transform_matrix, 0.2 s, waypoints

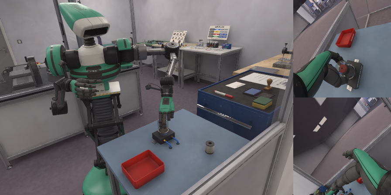R 420 37 353, 16 99 -4, 98 -15 8, 96, tips 15 -12 123, 21 106 124, 4 106 125, -13 107 122, -28 104 102. L 428 336 97, 0 -2 -100, -93 35 -1, 47, tips 16 -16 124, 23 -79 125, 6 -78 125, -10 -42 56, -22 -42 51. Base. Camera 1205 127 611, -90 15 -41, 20 98 -7
right matrix: -0.077 0.985 0.157 0.420 0.053 -0.153 0.987 0.037 0.996 0.085 -0.040 0.353; gripper: 0.096; thumb: 0.015 -0.012 0.123; index: 0.021 0.106 0.124; middle: 0.004 0.106 0.125; ring: -0.013 0.107 0.122; little: -0.028 0.104 0.102
left matrix: -0.355 -0.935 0.000 0.428 -0.935 0.355 -0.017 0.336 0.016 -0.006 -1.000 0.097; gripper: 0.047; thumb: 0.016 -0.016 0.124; index: 0.023 -0.079 0.125; middle: 0.006 -0.078 0.125; ring: -0.010 -0.042 0.056; little: -0.022 -0.042 0.051
base: 0.000 0.000 0.000

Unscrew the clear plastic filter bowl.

right matrix: -0.079 0.984 0.157 0.420 0.050 -0.154 0.987 0.036 0.996 0.086 -0.038 0.353
left matrix: 0.222 -0.975 0.002 0.426 -0.975 -0.222 -0.018 0.336 0.018 0.002 -1.000 0.097; gripper: 0.033; thumb: 0.019 -0.051 0.114; index: 0.022 -0.061 0.122; middle: 0.006 -0.060 0.120; ring: -0.011 -0.042 0.056; little: -0.021 -0.040 0.052
